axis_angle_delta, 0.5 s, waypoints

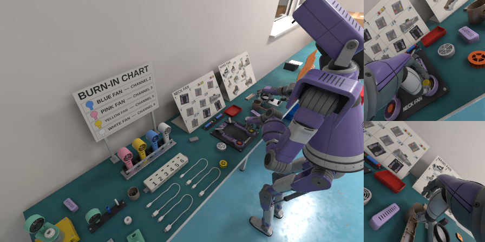R 397 -264 115, 38 -7 -92, 92 6 38, 50, tips 15 14 124, 24 80 125, 6 80 125, -10 40 66. L 313 -5 37, 0 0 -100, -100 6 0, 15, tips 15 -30 124, 24 -60 125, 6 -60 125, -10 -43 56. Base. Camera -23 918 899, 56 -51 -65, -70 -71 -5

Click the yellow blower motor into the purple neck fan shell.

right position: 0.1 0.1 0.0; gripper: 5.1; thumb: 0.0 0.0 0.0; index: 0.0 0.0 0.0; middle: 0.0 0.0 0.0; ring: 0.0 -0.1 0.1
left position: 0.0 0.1 1.0; rotation: 0.50 0.79 -0.36 0.1; gripper: 3.8; thumb: 0.0 0.9 0.0; index: 0.0 -1.2 0.0; middle: 0.0 -1.1 0.0; ring: 0.0 0.2 0.6
base: 0.0 0.0 0.0
